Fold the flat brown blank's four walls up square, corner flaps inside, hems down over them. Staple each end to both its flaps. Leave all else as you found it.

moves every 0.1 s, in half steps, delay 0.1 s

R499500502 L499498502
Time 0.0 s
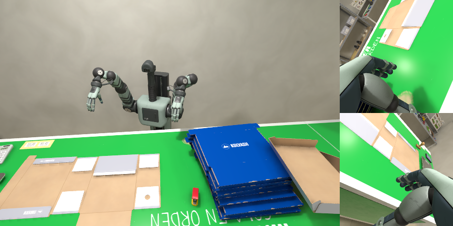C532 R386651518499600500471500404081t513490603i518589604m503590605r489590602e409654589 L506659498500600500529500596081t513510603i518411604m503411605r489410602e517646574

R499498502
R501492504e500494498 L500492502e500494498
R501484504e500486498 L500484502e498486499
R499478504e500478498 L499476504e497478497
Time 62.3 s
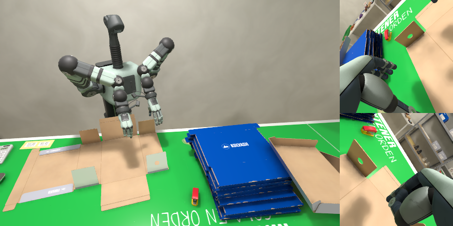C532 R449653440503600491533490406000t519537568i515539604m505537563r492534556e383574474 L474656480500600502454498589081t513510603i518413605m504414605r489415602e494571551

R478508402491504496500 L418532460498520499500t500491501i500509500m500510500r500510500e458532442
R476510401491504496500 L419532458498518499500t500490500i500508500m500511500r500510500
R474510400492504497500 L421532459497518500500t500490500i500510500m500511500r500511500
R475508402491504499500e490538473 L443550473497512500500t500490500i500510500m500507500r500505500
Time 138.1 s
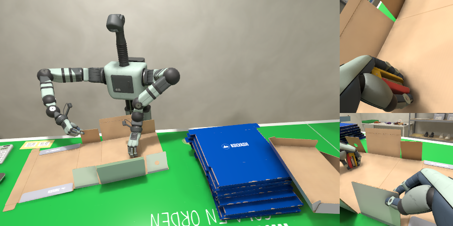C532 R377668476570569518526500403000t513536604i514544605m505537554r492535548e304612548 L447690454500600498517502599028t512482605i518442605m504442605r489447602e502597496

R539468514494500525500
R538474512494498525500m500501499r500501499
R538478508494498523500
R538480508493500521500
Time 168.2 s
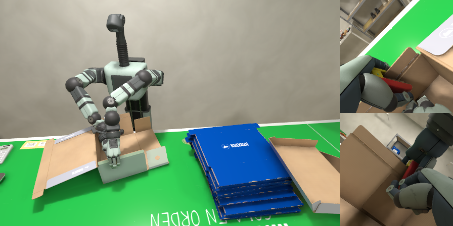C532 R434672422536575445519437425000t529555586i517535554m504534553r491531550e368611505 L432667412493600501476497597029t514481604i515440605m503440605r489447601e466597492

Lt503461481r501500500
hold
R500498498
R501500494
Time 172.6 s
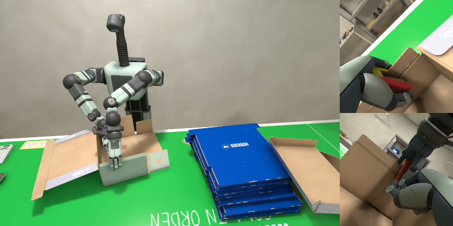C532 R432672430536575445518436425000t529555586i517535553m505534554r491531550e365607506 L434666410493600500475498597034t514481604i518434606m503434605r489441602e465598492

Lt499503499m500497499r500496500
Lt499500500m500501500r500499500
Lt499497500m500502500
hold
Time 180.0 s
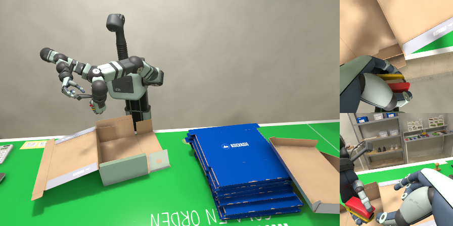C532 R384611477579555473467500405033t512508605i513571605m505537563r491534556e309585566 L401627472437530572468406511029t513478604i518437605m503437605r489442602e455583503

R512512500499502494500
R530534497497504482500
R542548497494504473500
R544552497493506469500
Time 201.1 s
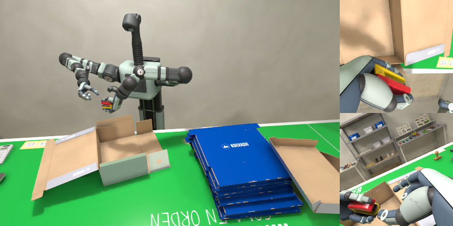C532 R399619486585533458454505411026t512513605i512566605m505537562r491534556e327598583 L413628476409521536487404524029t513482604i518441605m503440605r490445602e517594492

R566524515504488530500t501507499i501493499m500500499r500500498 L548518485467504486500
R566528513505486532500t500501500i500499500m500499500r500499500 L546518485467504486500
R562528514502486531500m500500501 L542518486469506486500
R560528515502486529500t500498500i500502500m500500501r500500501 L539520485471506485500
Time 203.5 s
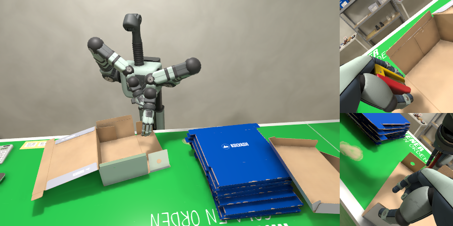C532 R467657502524597509533500406022t513515604i513563605m505536563r491534556e396566540 L465656454480597487486510599029t513482604i518441605m503440605r490445602e528585501

L534522489482512474500
L530518490485512475500
L517510495491506484500
L504502501
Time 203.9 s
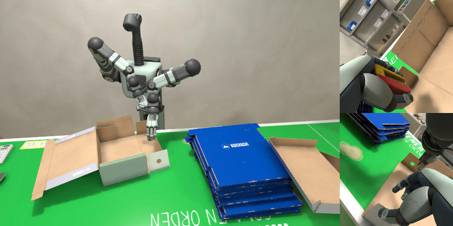C532 R467657502524597509533500406022t513515604i513563605m505536563r491534556e396566540 L473661450498597476499524597029t513482604i518441605m503440605r490445602e528587500

L499498502498500499500
hold
L499498502500500500500
hold
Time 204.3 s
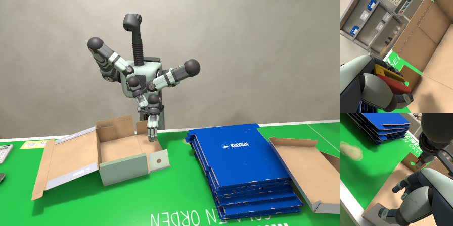C532 R467657502524597509533500406022t513515604i513563605m505536563r491534556e396566540 L474662450500597474501526597029t513482604i518441605m503440605r490445602e528587500

hold
hold
L497498503
R496500501 L496498501
hold
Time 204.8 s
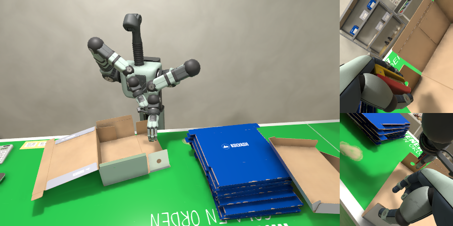C532 R467657502524597509533500406022t513515604i513563605m505536563r491534556e396566540 L474662449500597474501526597029t513482604i518441605m503440605r490445602e527587500

hold
hold
R496516501 L510518497496500501500
R494536500 L523538492494500500500
R494544500 L528546488494500500500e528544490
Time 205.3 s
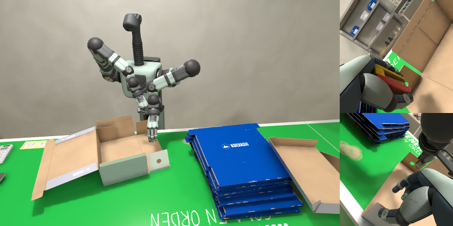C532 R466658502524597508533500406022t513515604i513563605m505536563r491534556e396567539 L475663449500596473501527596029t513482604i518441605m503440605r490445602e528588500

R494544500 L526542489494500500500
R492544500 L515524496
R490540503
R493524504
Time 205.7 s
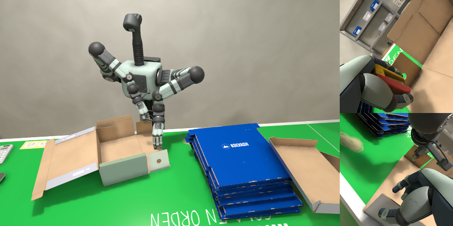C532 R465668501524597509533500406022t513515604i513563605m505536563r491534556e398572533 L480672446500595470501530595029t513482604i518441605m503440605r490445602e533596498

R497506503
L499498502
hold
Rt500502500i500499500
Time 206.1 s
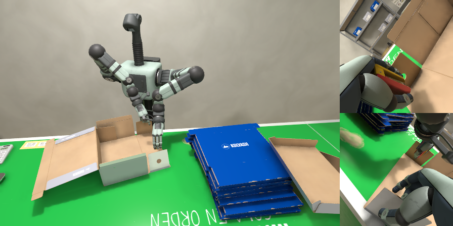C532 R464671501524597509533500406022t513515604i513563605m505536562r491534556e399573532 L480672446500595469501531595029t513482604i518441605m503440605r490445602e533596498

Rt500505500i500496500
hold
Rt500504500i500496500
Rt500504500i500496500
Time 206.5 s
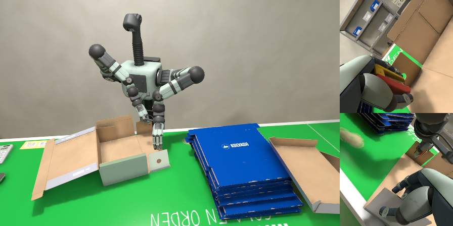C532 R464671501524597509533500406017t513519604i513561605m505536562r491534556e399573532 L480672446500595469501531595029t513482604i518441605m503440605r490445602e533596498

hold
Rt500504500i500496500
Rt500504500i500496500
Ri500496500
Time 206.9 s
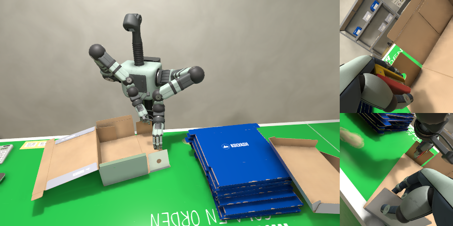C532 R464671501524597509533500406012t513523604i513557605m505536562r491534556e399573532 L480672446500595469501531595029t513482604i518441605m503440605r490445602e533596498

Rt500504500i500496500
Rt500504500i500496500
Rt499504500i500496500
Rt499504500i500496500
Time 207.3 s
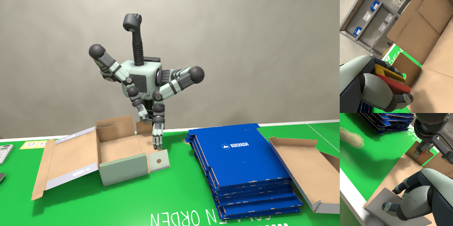C532 R464671501524597509533500406004t513527604i513552605m505536562r491534556e399573532 L480672446500595469501531595029t513482604i518441605m503440605r490445602e533596498

Rt499504500i500496500
Rt500504500i500495500
Rt500504500i500495500
Rt500505500i500495500
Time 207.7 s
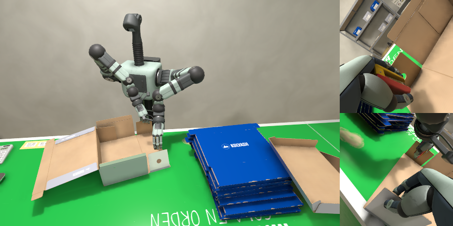C532 R464671501524597509533500406000t512532604i514546606m505536562r491534556e399573532 L480672446500595469501531595029t513482604i518441605m503440605r490445602e533596498

Rt501504498i501495498
Rt502514494i503485493m500500498r500500498
Rt503523488i505477487m500500497
Rt502521490i503484491r500500497
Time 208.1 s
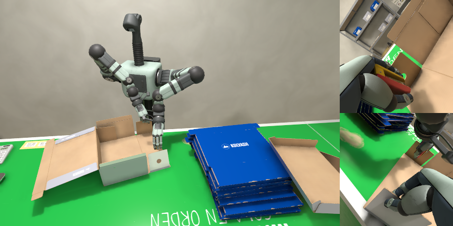C532 R464671501524597509533500406000t513533605i514542605m505536562r491534555e399574532 L480672446500595469501531595029t513482604i518441605m503440605r490445602e533596498

Rt501514495i501492496m500500497
Rt501512496r500500498
Rt501511496i502489495m500500497r500500498
Rr500500498
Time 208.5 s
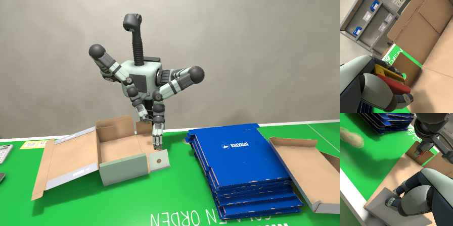C532 R464671501524597509533500406000t513535604i514544605m505537558r491534552e399574532 L480672446500595469501531595029t513482604i518441605m503440605r490445602e533596498

L498498501498500501500
Rm500500498r500500498 L505498482496500499500
L513500463492500500500
L517500456490500501500
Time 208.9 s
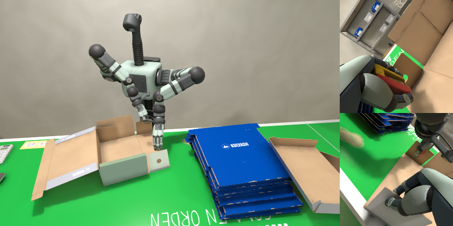C532 R464671501524597509533500406000t513535604i514544605m505537555r491534549e399574532 L481672442500594466501534594029t513482604i518441605m503440605r490445602e535598499

Rm500501498r500501498 L520500453492500500500
L522500444494500500500
L526504435
L525516431
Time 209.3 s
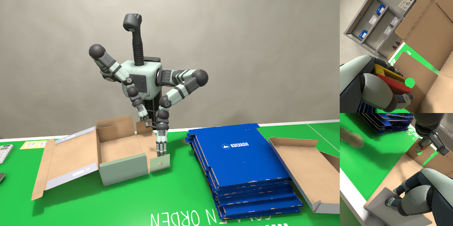C532 R464671501524597509533500406000t513535604i514544605m505538553r491535548e399574532 L485673430500593463501537593029t513482604i518441605m503440605r490445602e539601499

Rr500501499 L522524444
L498504501504502499500e501508498
L474480563508502500500
L463466591508500500500
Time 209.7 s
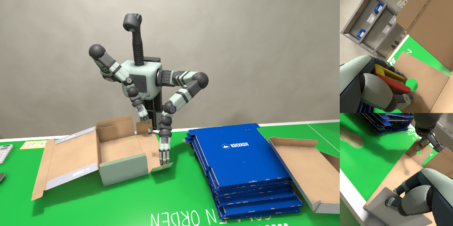C532 R464671501524597509533500406000t513535604i514544605m505538553r491536547e399573532 L487675425500594465501535594029t513482604i518441605m503440605r490445602e539604499

L462470595511498501500
L461486594521500500500
L459502586529502500500
L445514548526506497500
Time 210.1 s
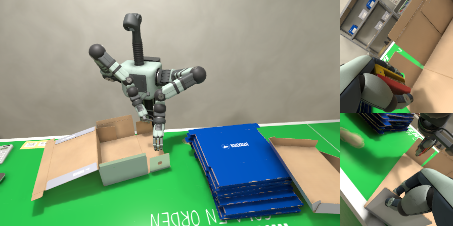C532 R464671501524597509533500406000t513535604i514544605m505538553r491536547e399573531 L478671447499598479502521598029t513482604i518441605m503440605r490445602e534595499

L428520511518512497500
L417522494512516499500
L416522490512518499500e440514471
L417522492512518499500e441518473
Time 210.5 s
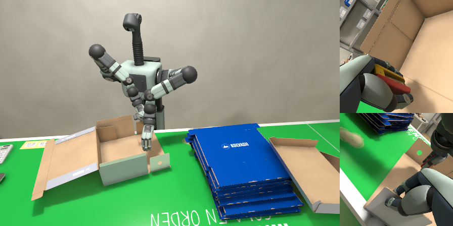C532 R464671501524597509533500406000t513535604i514544605m505538553r491536547e399574531 L464676448499599489511511599029t513482604i518441605m503440605r490445602e523594494

L419522493510516499500e437518476
L419522491510516499500e436520478
L423520492510516499500
L451510497504510499500
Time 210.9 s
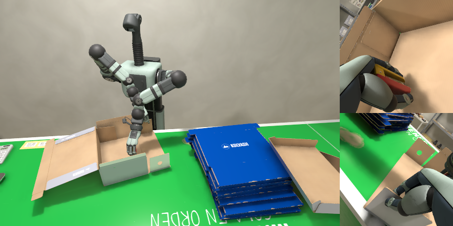C532 R464671501524597509533500406000t513535604i514544605m505538553r491536547e399574532 L446682446500600499524501597029t513482604i518441605m503440605r490445602e510598489

L486502502500504500500
hold
hold
L501498502
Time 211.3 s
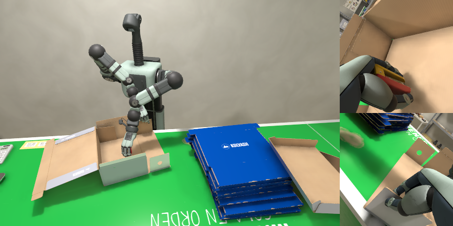C532 R464671501524597509533500406000t513535604i514544605m505538553r491536547e399574532 L442683446500600500527500596029t513482604i518441605m503440605r490445602e505599488

hold
hold
L500498500
L501498502
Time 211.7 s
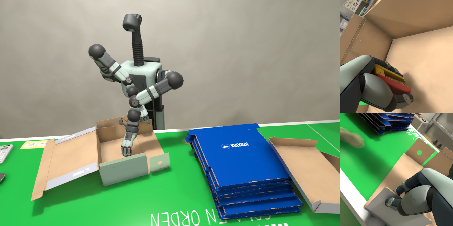C532 R464671501524597509533500406000t513535604i514544605m505538553r491536547e399574532 L442683446500600500527500596029t513482604i518441605m503440605r490445602e505599488

hold
hold
L499498502
L516484500498494501500
L548460495496486499500
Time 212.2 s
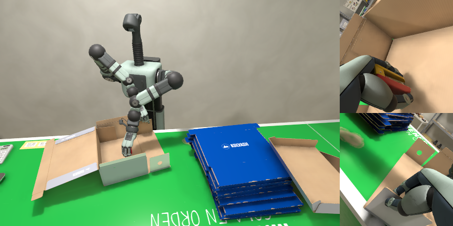C532 R464671501524597509533500406000t513535604i514544605m505538553r491536547e399574532 L442683445500600500527500596029t513482604i518441605m503440605r490445602e505599488

L571442493494480500500
L577438493492476502500
L577440493492476502500
L575440492494478500500e551482526
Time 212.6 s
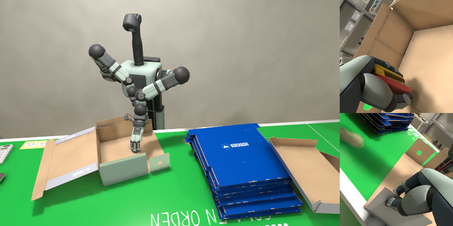C532 R464671501524597509533500406000t513535604i514544605m505538553r491536547e399574532 L456672443499600495513505599029t513482604i518441605m503440605r490445602e515593492

L569450487494482500500
L559466480494492500500
L554478477493498498500
L551484476491500498500
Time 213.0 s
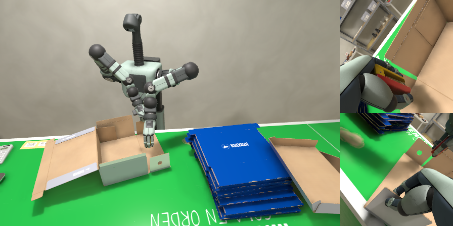C532 R464671501524597509533500406000t513535604i514544605m505538553r491536547e399574532 L472662439500600490501510599029t513482604i518441605m503440605r490445602e526590498

L550488461492500500500
L549494437
L547500421496500499500
L546504417494500500500
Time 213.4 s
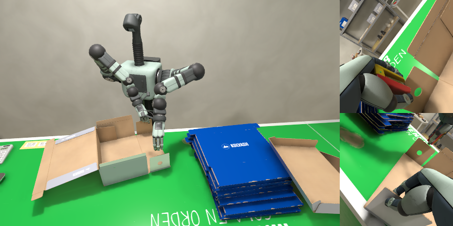C532 R464671501524597509533500406000t513535604i514544605m505538553r491536547e399574532 L483660429500599485501515599029t513482604i518441605m503440605r490445602e534593500

L535510439
L516524475500500500500
L500534500502500499500
L496536507504500499500
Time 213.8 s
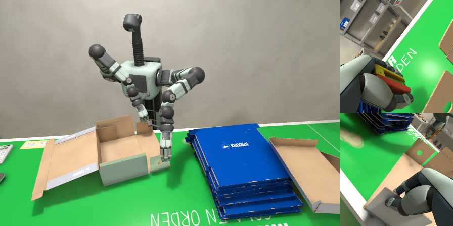C532 R464671501524597509533500406000t513535604i514544605m505538553r491536547e399574532 L490664415500599484501516599029t513482604i518441605m503440605r490445602e533597497

L491530521506500500500e500518492
L481518545509500502500
L478510556511500501500
L479508551512500499500
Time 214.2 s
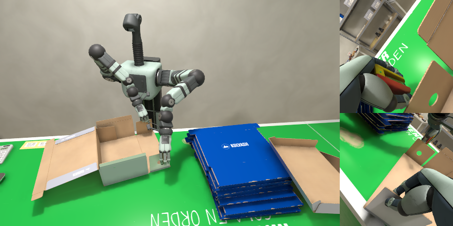C532 R464671501524597509533500406000t513535604i514544605m505538553r491536547e399573532 L488670420500599489501511599029t513482604i518441605m503440605r490445602e534599497

L480512547512500499500
L481516543513500501500
L488500530
L496468509500500500500
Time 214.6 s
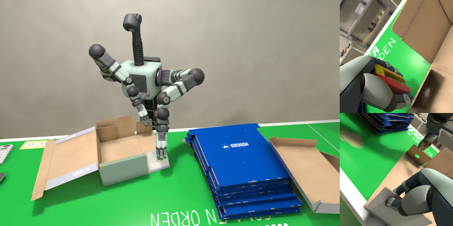C532 R464671501524597509533500406000t513535604i514544605m505538553r491536547e399574532 L484673431500600498501502600029t513482604i518441605m503440605r490445602e533598497

L503446495496500499500
L504440493494500500500
L488454508
L457476533498500499500
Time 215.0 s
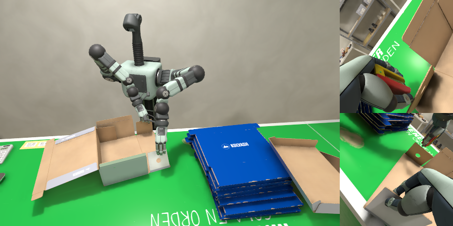C532 R464671501524597509533500406000t513535604i514544605m505538553r491536547e399574532 L485664430500600496501504600029t513482604i518441605m503440605r490445602e534594499

L437494550
L430498556e461486488
L428512547500506500500e457498481
L423540528502514499500
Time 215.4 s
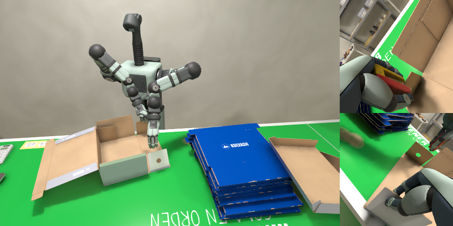C532 R464671501524597509533500406000t513535604i514544605m505538553r491536547e399574532 L471662441500600494501505600029t513482604i518441605m503440605r490445602e525590497

L419562514506520500500
L417568508506522500500
L418566510504524499500
L416564513502524499500
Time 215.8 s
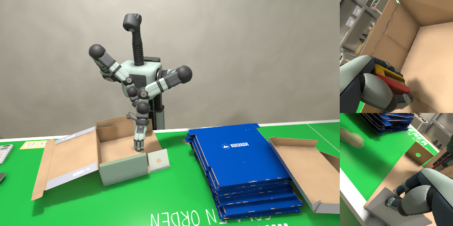C532 R464671501524597509533500406000t513535604i514544605m505538553r491536547e399574532 L454675444500600499516501599029t513482604i518441605m503440605r490445602e511595490

L437548511502518499500
L469520507
hold
L501498504499500502500
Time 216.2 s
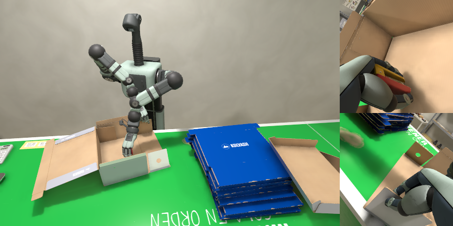C532 R464671501524597509533500406000t513535604i514544605m505538553r491536547e399574532 L443684445501600500527500596029t513482604i518441605m503440605r490445602e505599488

hold
L501498502
hold
L524490504494494500500
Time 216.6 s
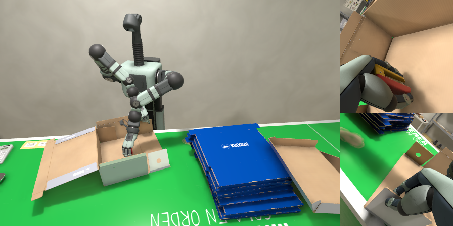C532 R464671501524597509533500406000t513535604i514544605m505538553r491536547e399574532 L443684445500600500527500596029t513482604i518441605m503440605r490445602e505599488

L560482506486488502500e550496509
L583476508480484503500e566496515
L587476507480482501500e563494518
L583476508480482501500
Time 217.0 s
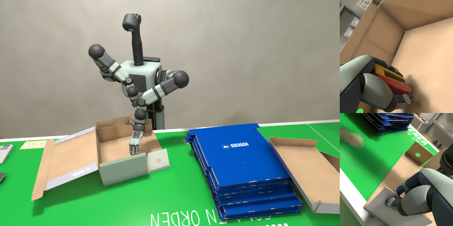C532 R464671501524597509533500406000t513535604i514544605m505538553r491536547e399574532 L454681446499600491519509598029t513482604i518441605m503440605r490445602e515598490

L581478507480484501500
L581478507480484501500
L583478506480482501500
L566484482482488501500
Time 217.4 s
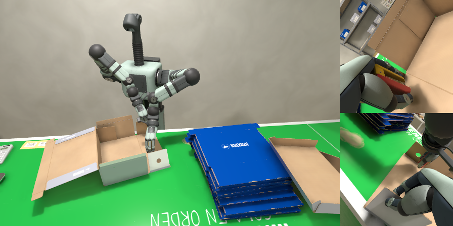C532 R464671501524597509533500406000t513535604i514544605m505538553r491536547e399574532 L473676446499597475506525597029t513482604i518441605m503440605r490445602e529597495

L543492447482496501500
L530496434487498499500
L523494442
L503496482504500499500
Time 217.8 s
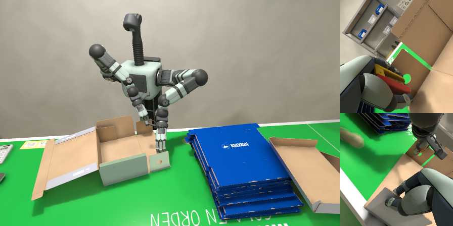C532 R464671501524597509533500406000t513535604i514544605m505538553r491536547e399574532 L484674436500593463500537593029t513482604i518441605m503440605r490445602e539601499

L484502533513502501500e493498496
L475506559516502500500e486492494
L474508565516500500500
L481504545513498501500
